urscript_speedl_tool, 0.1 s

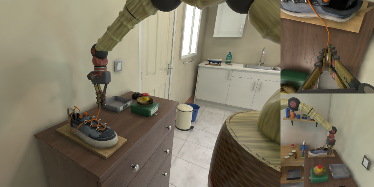R -206 336 770, -2 100 -5, -94 0 33, 4. Base. Camera 440, 0 33 94, 100 -1 0

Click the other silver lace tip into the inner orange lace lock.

speedl(in_tool([0.041, 0.005, -0.076, -0.25, 0.69, 1.15]), a=5)
rq_move(255)
set_base([0.000, 0.000, 0.00])
